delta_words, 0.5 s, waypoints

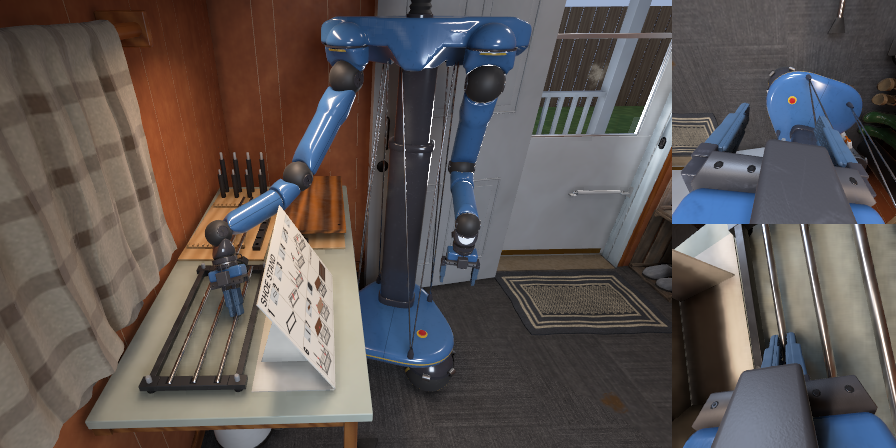R -281 736 788, 24 81 -54, -96 27 -1, 10. L 420 836 1050, 0 100 0, -98 0 18, 94. Base. Camera 1549, 0 50 86, 100 1 0

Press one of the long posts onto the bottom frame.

R near 1 open 19 L right 0
